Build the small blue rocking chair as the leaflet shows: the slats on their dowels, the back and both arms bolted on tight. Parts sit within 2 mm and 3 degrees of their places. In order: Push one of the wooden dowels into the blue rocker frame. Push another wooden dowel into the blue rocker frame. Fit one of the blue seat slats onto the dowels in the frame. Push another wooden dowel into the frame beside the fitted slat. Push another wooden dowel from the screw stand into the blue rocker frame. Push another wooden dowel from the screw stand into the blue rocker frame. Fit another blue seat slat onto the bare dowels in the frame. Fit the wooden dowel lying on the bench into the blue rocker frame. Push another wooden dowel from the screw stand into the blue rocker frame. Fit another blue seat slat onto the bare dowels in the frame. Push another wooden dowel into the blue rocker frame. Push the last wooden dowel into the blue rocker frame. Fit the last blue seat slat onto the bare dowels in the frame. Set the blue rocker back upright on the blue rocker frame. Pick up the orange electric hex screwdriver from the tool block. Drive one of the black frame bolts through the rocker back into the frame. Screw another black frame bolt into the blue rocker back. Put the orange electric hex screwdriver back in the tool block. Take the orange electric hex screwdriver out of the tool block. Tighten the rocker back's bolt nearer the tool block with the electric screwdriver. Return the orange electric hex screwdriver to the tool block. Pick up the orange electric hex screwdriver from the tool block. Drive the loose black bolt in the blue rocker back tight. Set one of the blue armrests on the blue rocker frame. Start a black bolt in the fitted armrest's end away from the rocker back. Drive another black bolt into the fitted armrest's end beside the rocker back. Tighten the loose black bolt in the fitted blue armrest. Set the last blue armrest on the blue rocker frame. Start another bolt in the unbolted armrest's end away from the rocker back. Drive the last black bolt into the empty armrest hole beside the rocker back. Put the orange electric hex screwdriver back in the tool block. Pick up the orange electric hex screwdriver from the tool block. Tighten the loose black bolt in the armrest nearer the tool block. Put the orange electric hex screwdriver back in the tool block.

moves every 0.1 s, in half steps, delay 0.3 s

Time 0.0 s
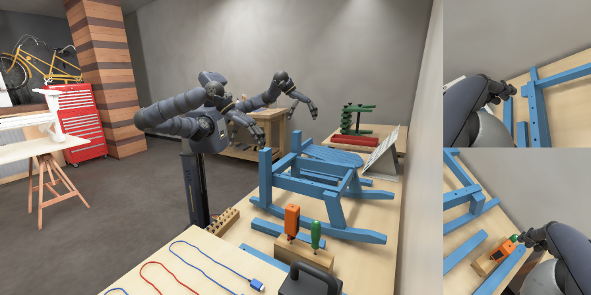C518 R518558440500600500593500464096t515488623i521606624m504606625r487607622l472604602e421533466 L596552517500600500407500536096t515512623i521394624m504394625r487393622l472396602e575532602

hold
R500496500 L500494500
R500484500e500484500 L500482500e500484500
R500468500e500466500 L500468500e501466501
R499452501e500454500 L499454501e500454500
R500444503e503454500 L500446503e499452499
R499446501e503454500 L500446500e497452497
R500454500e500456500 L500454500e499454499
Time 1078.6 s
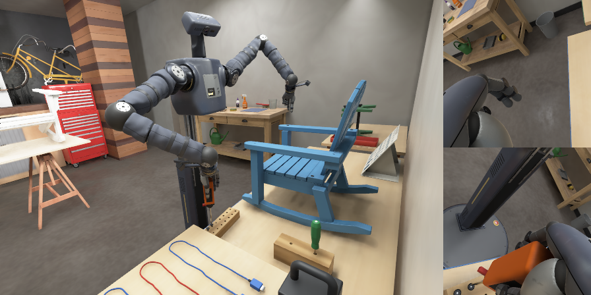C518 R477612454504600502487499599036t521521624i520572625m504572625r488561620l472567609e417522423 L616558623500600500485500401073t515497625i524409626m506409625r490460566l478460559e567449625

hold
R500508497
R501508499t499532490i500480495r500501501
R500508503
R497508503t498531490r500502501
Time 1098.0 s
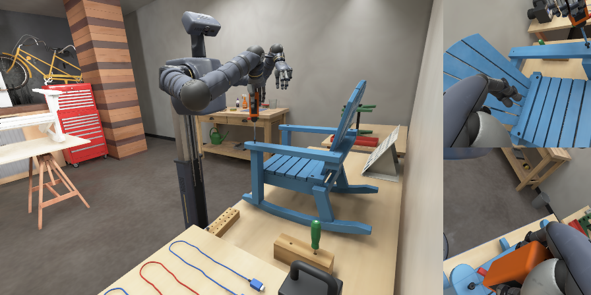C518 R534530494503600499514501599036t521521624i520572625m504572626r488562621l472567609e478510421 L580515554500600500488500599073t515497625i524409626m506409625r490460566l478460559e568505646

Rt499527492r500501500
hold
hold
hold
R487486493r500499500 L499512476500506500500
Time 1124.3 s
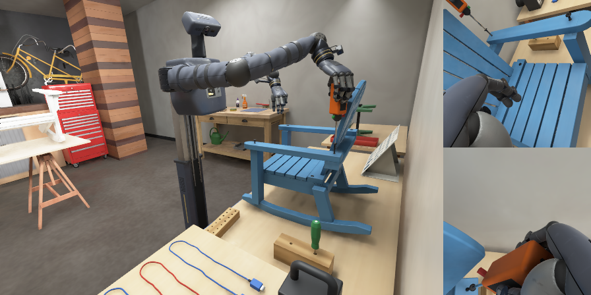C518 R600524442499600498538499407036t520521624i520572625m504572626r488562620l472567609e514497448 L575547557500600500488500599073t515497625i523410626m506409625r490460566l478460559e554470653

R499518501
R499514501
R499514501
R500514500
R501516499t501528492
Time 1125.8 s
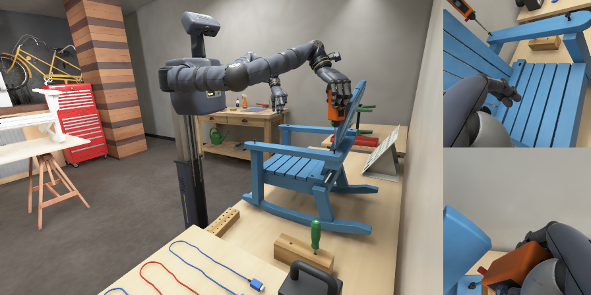C518 R599529442499600498538498407036t521521624i520572625m504571625r488562621l472567609e513500447 L575547557500600500488500599073t515497625i523410626m506409625r490460566l478460559e554470653

hold
R500500500
R501502499r500501500
R506510494
R506516492
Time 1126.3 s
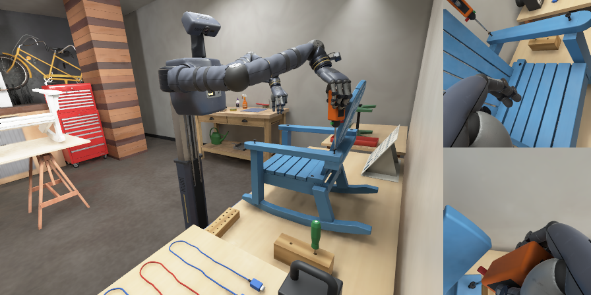C518 R599529442499600498538498407036t521521624i520572625m504571625r488561620l472567609e513500447 L575547557500600500488500599073t515497625i523410626m506409625r490460566l478460559e554470653

R504518493
Rt499528492r500499500
hold
hold
R501518496
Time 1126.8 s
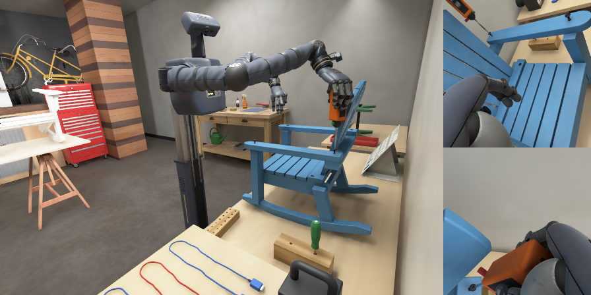C518 R600529442500600498538498407036t521521624i520572625m504571625r488562620l472567609e514500448 L575547558500600500488500599073t515497625i523410626m506409625r490460566l478460559e554470653

Rt499529491r500501501
hold
R501518496
R501518496
Rt500529491m500491498r500502500
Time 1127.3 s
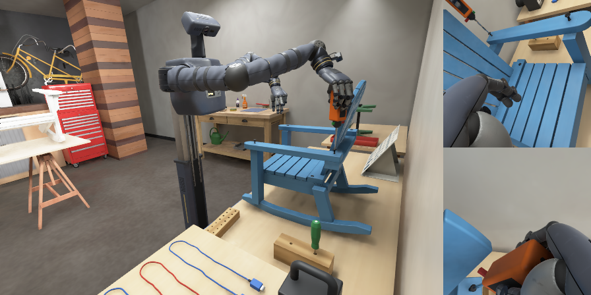C518 R600529442500600498538498407036t521521624i520572625m504571625r488562621l472567609e514500448 L575547558500600500488500599073t515497625i523410626m506409625r490460566l478460559e554470653

R500518497
hold
R501520496r500498499
hold
hold
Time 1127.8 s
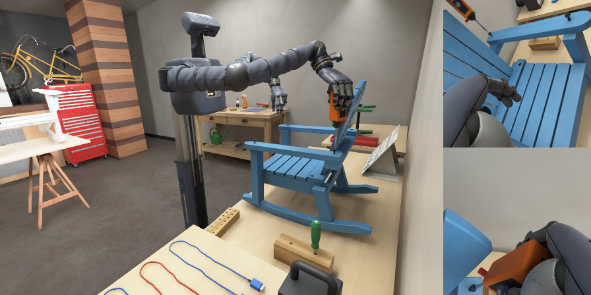C518 R600530442500600498538498408036t520521624i520572625m503572626r488563621l472567609e514500448 L575547558500600500488500599073t515497625i523410626m506409625r490460566l478460559e554470653

hold
hold
R499520496
hold
R501520496501502501500
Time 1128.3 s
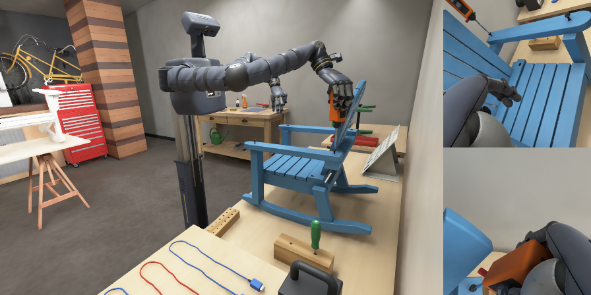C518 R600530441500600498538498407036t520521624i520572625m503572626r487562620l472567609e514500448 L575547558500600500488500599073t515497625i523410626m506409625r490460566l478460559e554470653

hold
hold
R501520496
hold
hold
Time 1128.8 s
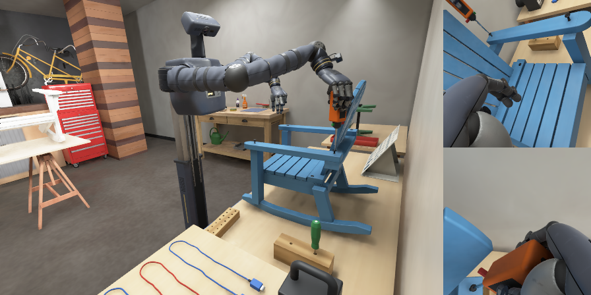C518 R600530441500600499537499407036t520521624i520572625m503572626r487562620l472567609e514500448 L575547558500600500488500599073t515497625i523410626m506409625r490460566l478460559e554470653

R500520497
hold
R501520496
R501520496
hold
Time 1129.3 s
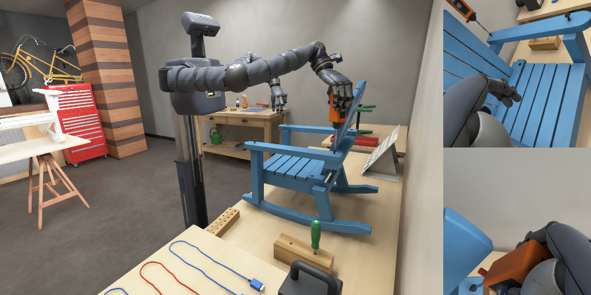C518 R600531442500600499538499407036t520521624i520572625m503572626r487562620l472567609e513500448 L575547558500600500488500599073t515497625i523410626m506409625r490460566l478460559e554470653

hold
R501520496
hold
R500520497
R500520497
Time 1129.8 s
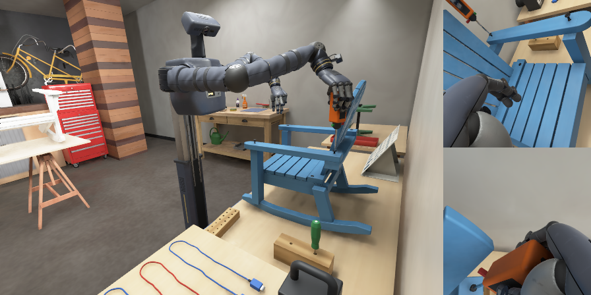C518 R600531441500600499537499407036t520521624i520572625m503572626r487562620l472567609e513501448 L575547558500600500488500599073t515497625i523410626m506409625r490460566l478460559e554470653

hold
R501520496
hold
hold
hold
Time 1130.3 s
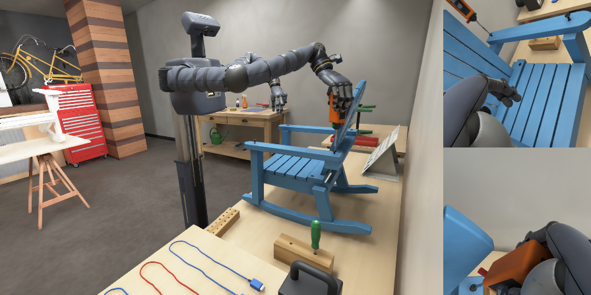C518 R600531441500600498537499407036t520521624i520572625m503572626r487562620l472567609e513501448 L575547558500600500488500599073t515497625i523410626m506409625r490460566l478460559e554470653

hold
hold
hold
R500518497
hold
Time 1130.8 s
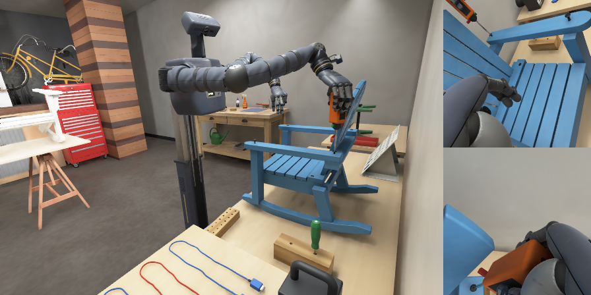C518 R600532441500600499537499407036t520521624i520572625m503572626r487562620l472567609e513501448 L575547558500600500488500599073t515497625i523410626m506409625r490460566l478460559e554470653

R501518496
R501518496
hold
R500518497
R500518497
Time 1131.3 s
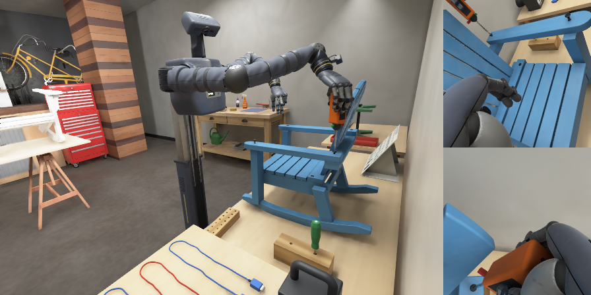C518 R600532441500600499537499407036t520521624i520572625m503572626r487562620l472567609e513501448 L575547558500600500488500599073t515497625i523410626m506409625r490460566l478460559e554470653

hold
R501518496
hold
R501520499
hold
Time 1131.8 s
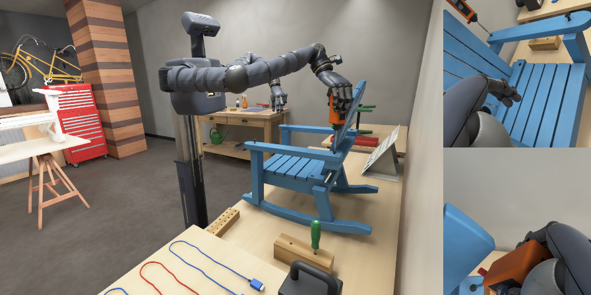C518 R600532441500600499537499407036t520521624i520572625m503572626r487562620l472567609e513501448 L575547558500600500488500599073t515497625i523410626m506409625r490460566l478460559e554470653

hold
hold
R501520496
hold
hold
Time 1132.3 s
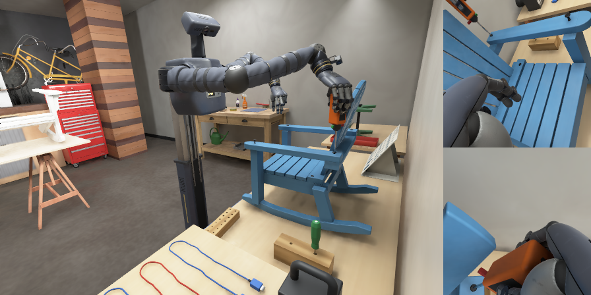C518 R600532441500600499537499407036t520521624i520572625m503572626r487562620l472567609e513501448 L575547558500600500488500599073t515497625i523410626m506409625r490460566l478460559e554470653

hold
hold
R500520497
hold
hold
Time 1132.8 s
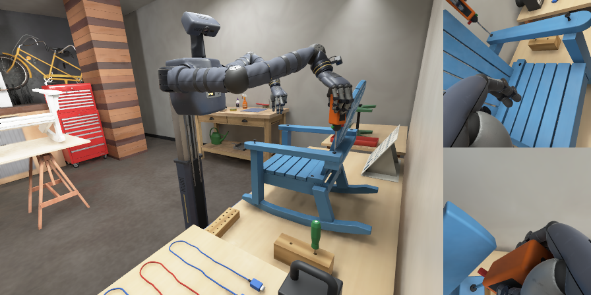C518 R600533441500600499537499407036t520521624i520572625m503572626r487562620l472567609e513502448 L575547558500600500488500599073t515497625i523410626m506409625r490460566l478460559e554470653

R501520496
hold
hold
R501520499
hold
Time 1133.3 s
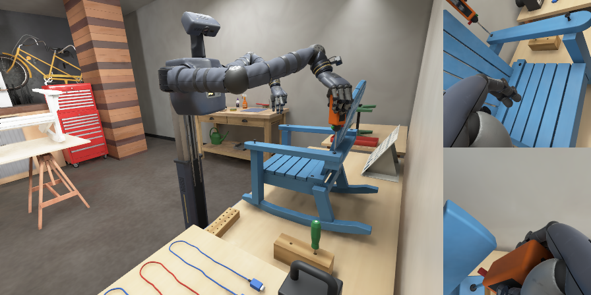C518 R600533441500600498537498407036t520521624i520572625m503572626r487562620l472567609e513502448 L575547558500600500488500599073t515497625i523410626m506409625r490460566l478460559e554470653

hold
R501520496
hold
Rt513531491m500486497
Rt529532492i498489497m498486497r501496499
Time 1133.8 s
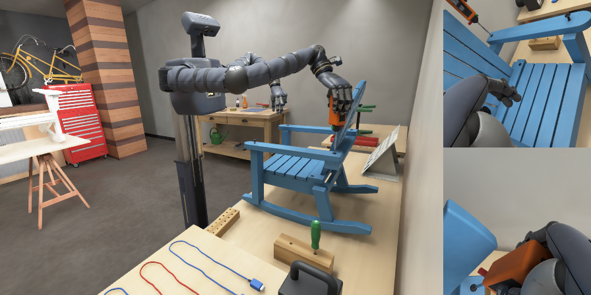C518 R600533441500600498538499407037t517521624i520572625m503573626r487561620l472567609e513502448 L575547558500600500488500599073t515497625i523410626m506409625r490460566l478460559e554470653

Rt527531492m498486497r501498500 L501500499
R499516499t525530493i498489497m498487497
R500506497t524529493i499490497r500499500
R499498496t524528493m498488497r500499500e500486500
R497496494t525527494i499492498e503490503
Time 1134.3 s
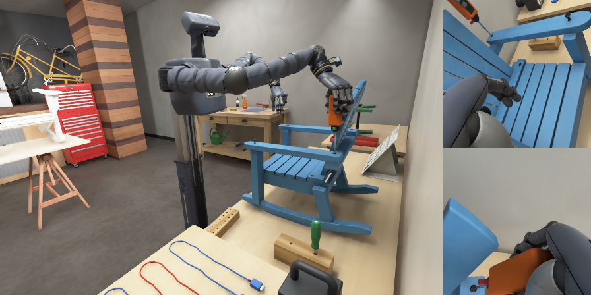C518 R600533442500600498540498408037t504519623i521567625m505575626r488563621l472567609e513502447 L575547558500600500488500599073t515497625i523410626m506409625r490460566l478460559e554470653

R496496496t525527494e507494507
Rr500498499
Rt526526495i498493498
R497496500500506500500
R500496500500492500500m498484496
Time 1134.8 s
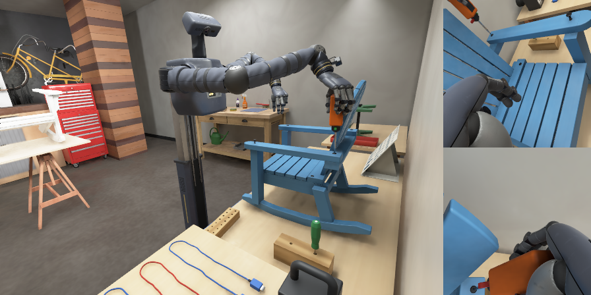C518 R601533441500600499541499409037t500519622i521566624m506576627r487564622l472567609e512501446 L575547557500600500488500599073t515497625i523410626m506409625r490460566l478460559e554470653

R500494500500480503500t524528493i498489497
R499494501500474503500
R500496503500470500500t521530492i498488497m500486496
R500496503501468499500t519530492
R500496503500466500500i498487496m501488496
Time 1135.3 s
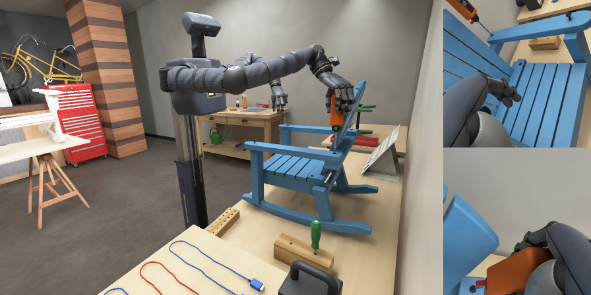C518 R601533441499600498551499414039t508519624i521569625m502576627r487562621l472567609e510502444 L575547557500600500488500599073t515497625i523410626m506409625r490460566l478460559e554470653

R500496503500466500500i498486496
R500496500500466500500e476502479
R500496503501466499500t509527492
R500496503500468497500
R500496503500480497500t505527492i499483496
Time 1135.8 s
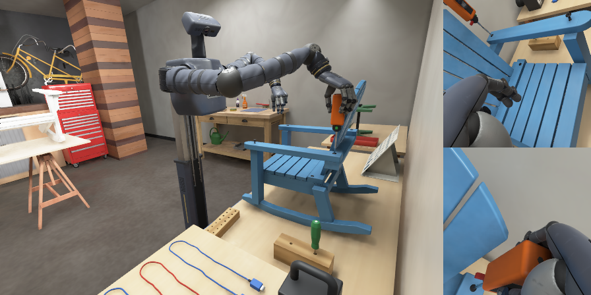C518 R601533442499600499577500436038t521520625i521572625m501574626r487562621l472567609e505504438 L575547557500600500488500599073t515497625i523410626m506409625r490460566l478460559e554470653

hold
R499496504500500500500t500526492m502492497
hold
R499492504t498525493
R497474503
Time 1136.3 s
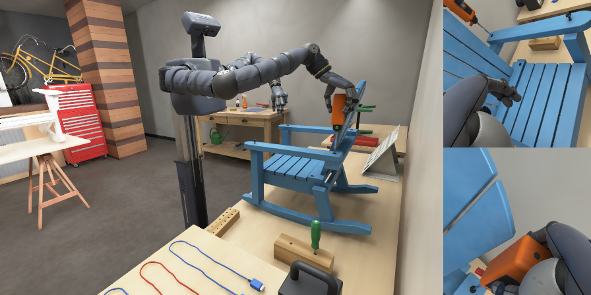C518 R601533441501600499588499452036t528522624i520573626m501572626r487562621l472567609e503505436 L575547557500600500488500599073t515497625i523410626m506409625r490460566l478460559e554470653

R493456501500500500500t497525493m502491497
R466452500500496500500
R436462499501492501500t495525493
R415470494503490500500e432498446
R407476492503488500500t494525493m502491498
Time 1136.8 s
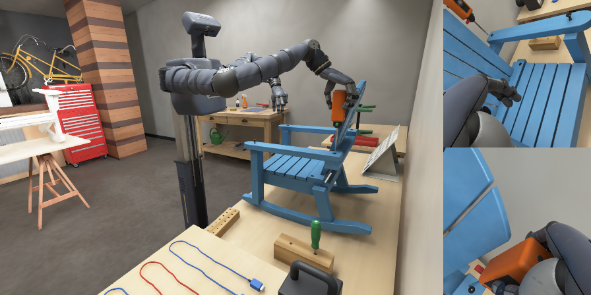C518 R600527442500600498588499452035t528522624i519573626m502572626r487562621l472567609e501502434 L575547557500600500488500599073t515497625i523410626m506409625r490460566l478460559e554470653

R407482492501488501500
R415484497501490501500t493525493
R432488500501492501500
R452490500501494501500t494524494i501483496
R476494499
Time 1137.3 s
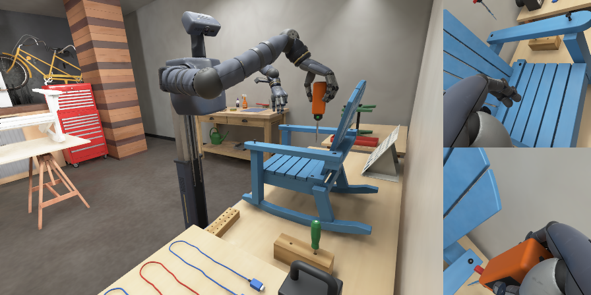C518 R578521441501600499592499461036t525522624i519573626m503573626r487562621l472567609e484503422 L575547557500600500488500599073t515497625i523410626m506409625r490460566l478460559e554470653

R492498500501498501500
Rt497524493i500485496
Rt497523493
Rt497523494 B500500501
R497496500500498500500t498525493 B500500511
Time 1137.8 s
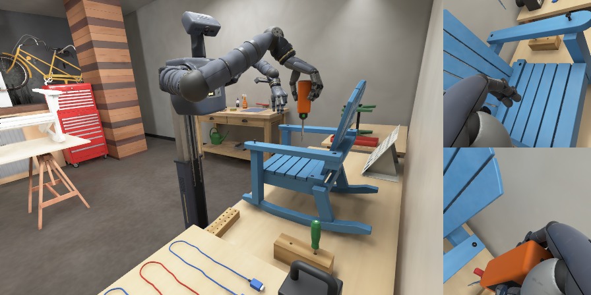C518 R570520441500600500594500465038t521520625i520572626m503573627r487562621l472567609e478503420 L575547557500600500488500599073t515497625i523410626m506409625r490460566l478460559e554470653

Rt499529492i501484496m501488496 B500500528
R501498504t499529491i501483496 B500500546
L500500506 B500500556
B500500556
R501496504 L500500506 B500500547
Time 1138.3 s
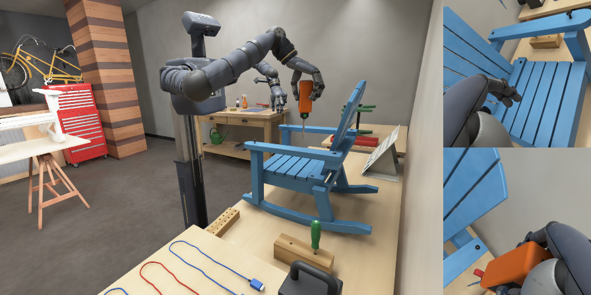C518 R575520445500600501596500471038t520520625i520571625m504573627r487562621l472567609e488503421 L575547563500600500483500599073t515497625i523410626m506409625r490460566l478460559e547470659

B500500531
R494498492t499527492 L497498494
R494498489 L497498492
hold
hold
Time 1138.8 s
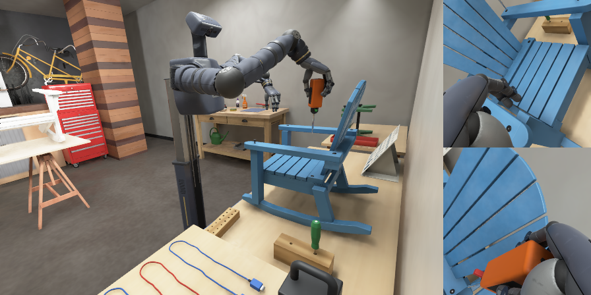C518 R591519467500600500599500487037t520521624i520572626m504574627r487562621l472567609e507503426 L572547582500600500467500594073t515497625i523410626m506409625r490460566l478460559e530470670

Rt500526493i499484496m500488496
hold
hold
hold
hold
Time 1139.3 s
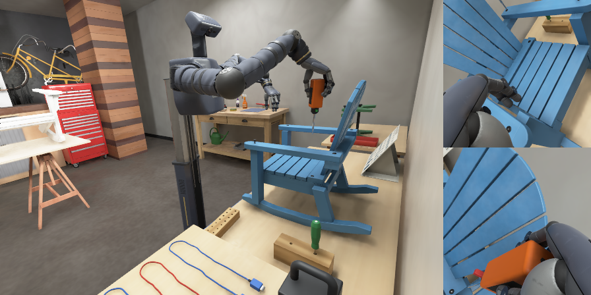C518 R591520465500600500599500486037t520520624i520572626m503573626r487562621l472567609e506503426 L572547581500600500467500595073t515497625i523410626m506409625r490460566l478460559e531470669

hold
R494478494500504500500
R486462486500512500500
R473468468499522499500
R460492452499532499500
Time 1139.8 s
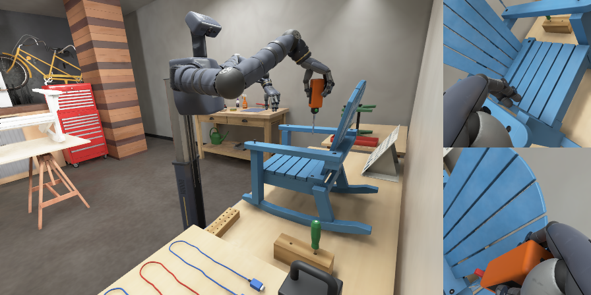C518 R591519465500600500599500486037t521520624i519572626m503573626r487562621l472567609e506503426 L571547580500600500467500595073t515497625i523410626m506409625r490460566l478460559e531470669

R459514448500536500500t498527493i501484496
R465528453501538499500
R470542462500538500500
R474552469500536500500
R477558472499536499500
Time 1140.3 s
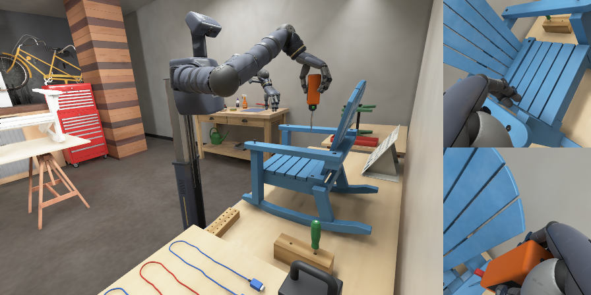C518 R583517455501600500592499462037t521520625i519572626m503573626r487562621l472567609e498503421 L571547581500600500467500595073t515497625i523410626m506409625r490460566l478460559e531470669

R476558470499538499500t498526493m501489497
R476560470500538500500e484518496
R474560469500536500500
R474558469500536500500
R476558470499536499500
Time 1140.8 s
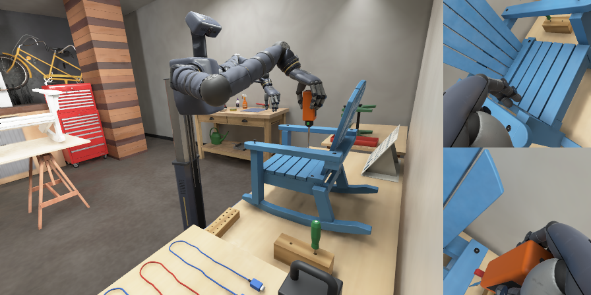C518 R576532446502600499574498432037t521520625i520572626m503573626r487562621l472567609e493509419 L572547581500600500467500595073t515497625i523410626m506409625r490460566l478460559e531470669

R477558472499538499500
R476558470500538500500
R476558470500538500500
R476558470499536499500t498525493i500485496
R476558470499536499500
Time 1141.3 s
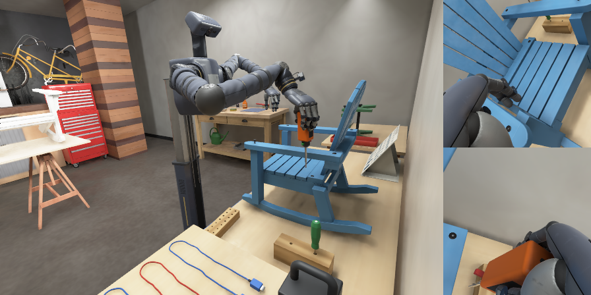C518 R570548438503600499547497412038t520520625i520572626m503573626r487562621l472567609e489516419 L571547581500600500467500595073t515497625i523410626m506409625r490460566l478460559e531470669

R476558470500538500500e493522504
R476558470500538500500e494520506
R476558470499536499500e493524507
R476558470499536499500e494526508
R476558470500538500500e496526510
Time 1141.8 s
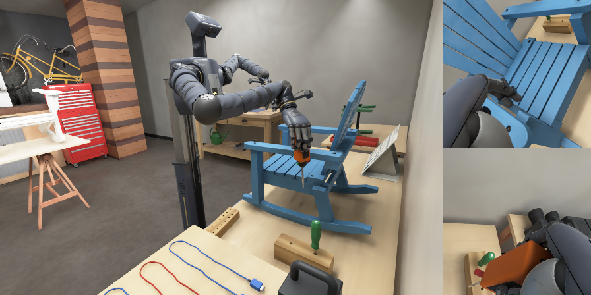C518 R564564430503600498514497401038t520520625i520572626m503573626r487562621l472567609e486523420 L571547581500600500467500594073t515497625i523410626m506409625r490460566l478460559e531470669

R476558470500538500500e497526511
R477558472499536499500t498526492e497526511
R477558472499536499500e497524511
R477558469499536499500e500524511
R476558470500536500500t498528492i500484496m501488496e501524513
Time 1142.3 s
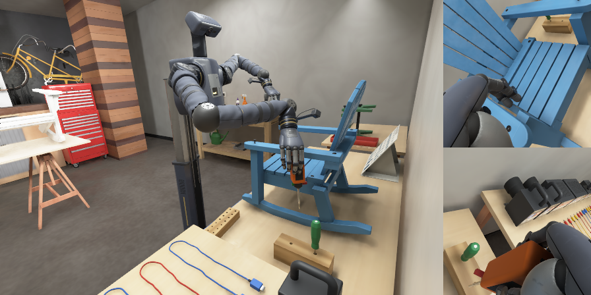C518 R557581422502600496480497402038t520520625i520572626m503573626r487562621l472567609e485530423 L571547581500600500467500595073t515497625i523410626m506409625r490460566l478460559e531470669

R479556473501534499500e503524514
R486548480500524497500e503520514
R490542490499514499500e503516511
R496524499
hold
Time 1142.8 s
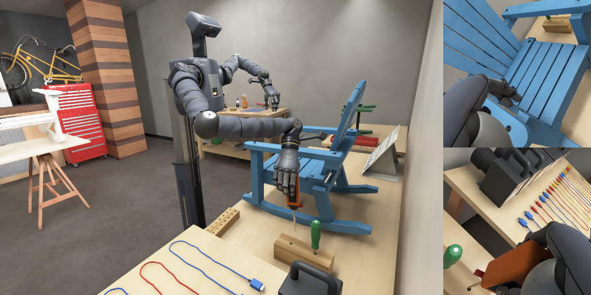C518 R552597414502600496450497414037t520520624i519572626m503573626r487562621l472567609e485537426 L571547581500600500467500595073t515497625i523410626m506409625r490460566l478460559e531470669

hold
hold
R503496497504506504500
R504496496508514508500
R507494496510516510500
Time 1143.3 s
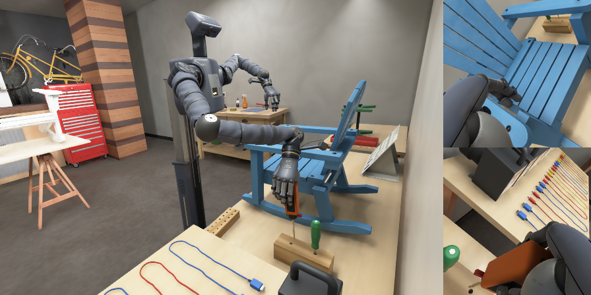C518 R551601413502600495447497415037t520520624i519572626m503573626r487562621l472567609e485538427 L571547581500600500467500595073t515497625i523410626m506409625r490460566l478460559e531470669

R506494497507516510500
hold
hold
Rt500528492
hold
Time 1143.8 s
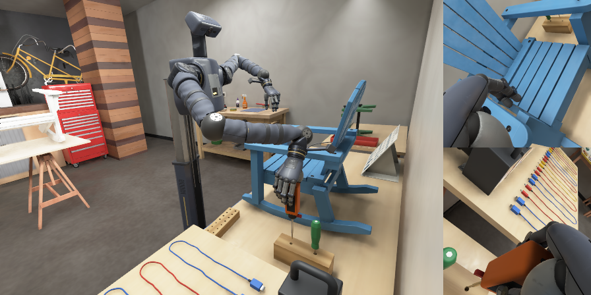C518 R552601412495600502437498422037t520520624i519572626m503573626r487562621l472567609e492538430 L572547581500600500467500595073t515497625i523410626m506409625r490460566l478460559e531470669

R499500499
R497510500
R496520501
R497522503
R499518501
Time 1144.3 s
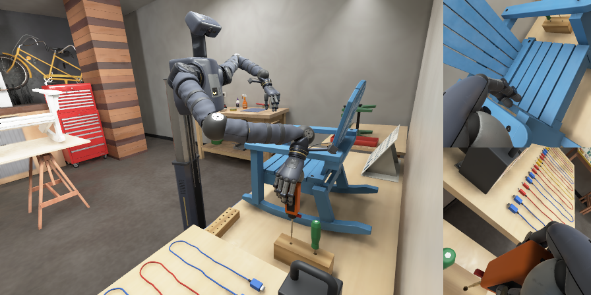C518 R552601412495600501437498422037t520520624i519572626m503573626r487562621l472567609e492538430 L571547581500600500467500595073t515497625i523410626m506409625r490460566l478460559e531470669

R500514500
R500512500
R500510500
R500510500
R499506501
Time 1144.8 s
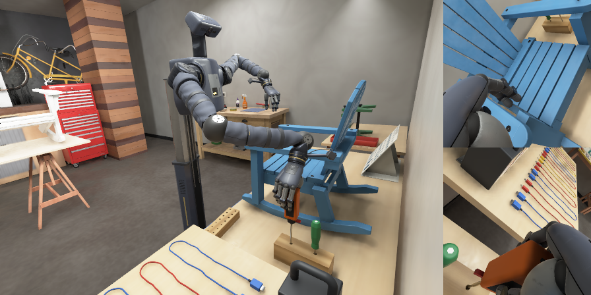C518 R551607412495600501437498422037t520520624i519572626m503573626r487562621l472567609e492540432 L571547581500600500467500595073t515497625i523410626m506409625r490460566l478460559e531470669

hold
hold
hold
R500514500
R500530500
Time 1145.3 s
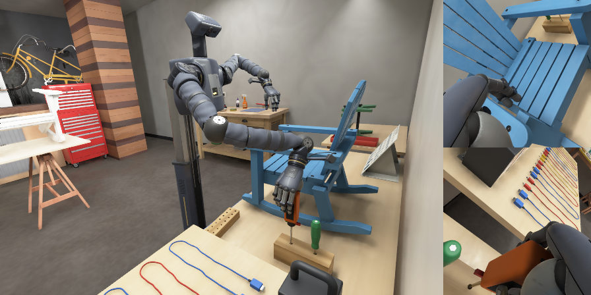C518 R551609412495600501437498422037t520520624i519572626m503573626r487562621l472567609e492541433 L571547581500600500467500595073t515497625i523410626m506409625r490460566l478460559e531470669

R500540500
R500538500
R499534501
R500526500
R500522500
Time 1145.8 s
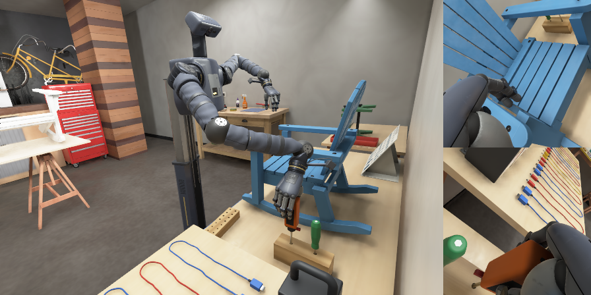C518 R551617412495600502437498422037t520520624i519572626m503573626r487562621l472567609e494543436 L571547581500600500467500595073t515497625i523410626m506409625r490460566l478460559e531470669

R499518501
R499510501
hold
hold
hold
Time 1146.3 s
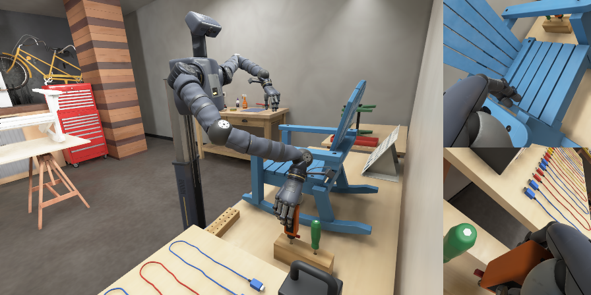C518 R551623412495600502437498422037t520520624i519572626m503573626r487562621l472567609e495545438 L571547581500600500467500595073t515497625i523410626m506409625r490460566l478460559e531470669

R499498499t499515497i500491498m500494498
Rt500501500i500499500m500499500
Rt500499500i500502500m500502500r500502500l500502500
Rt500498500i500503500m500503500r500503500l500503500
Rt500497500i500504500m500504500r500505500l500505500
Rt498493500i500507500m500507500r500512501l500512500
Rt497489500i501511500m501511500r500516501l500516500
Rt496492500m501508499r500515501l501513500
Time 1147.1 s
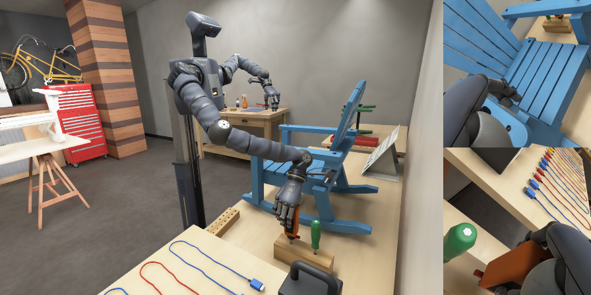C518 R551623412495600501437498422044t520517625i519575626m503576626r487565621l472570609e495545438 L571547581500600500467500595073t515497625i523410626m506409625r490460566l478460559e531470669

Rr500512500
Rt497499500i501502500r500507500
Rl500503500
hold
Rr500501500
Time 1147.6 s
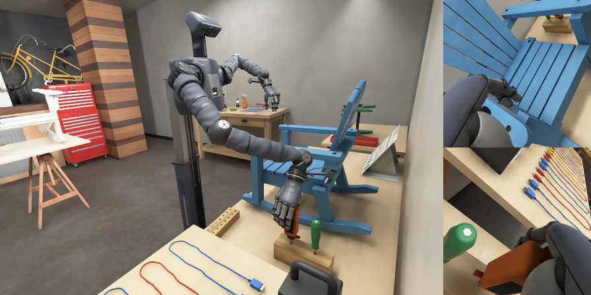C518 R551623412495600501437498422064t516507625i520585626m504586625r487585622l473586609e495545438 L571547581500600500467500595073t515497625i523410626m506409625r490460566l478460559e531470669

hold
Rl499500500
Rl499501500
hold
R501484501l500502499
R501456501e491480477
R500426500l500499500
